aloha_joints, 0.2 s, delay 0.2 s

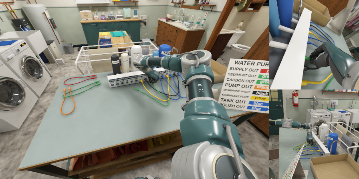R joints 102 57 -122 71 -106 95 -36, 534 -522 897, 12 -9 -99, -61 -79 0, 2, tips 16 36 126, 25 52 126, 7 55 127, -10 41 62, -21 39 57. Torso joints 653. Base. Head -36 43. Camera 119 -53 1380, 59 -43 -68, -59 -81 0
[1.785, 0.996, -2.137, 1.239, -1.853, 1.661, -0.632, 0.02, 0.016, 0.036, 0.126, 0.025, 0.052, 0.126, 0.007, 0.055, 0.127, -0.010, 0.041, 0.062, -0.021, 0.039, 0.057, 0.653, 0.000, 0.000, 0.000, -0.627, 0.749]

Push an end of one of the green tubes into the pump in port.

[1.786, 0.997, -2.137, 1.241, -1.856, 1.660, -0.627, 0.24, 0.015, 0.028, 0.124, 0.024, 0.066, 0.126, 0.006, 0.066, 0.125, -0.010, 0.041, 0.066, -0.021, 0.039, 0.059, 0.653, 0.000, 0.000, 0.000, -0.626, 0.749]
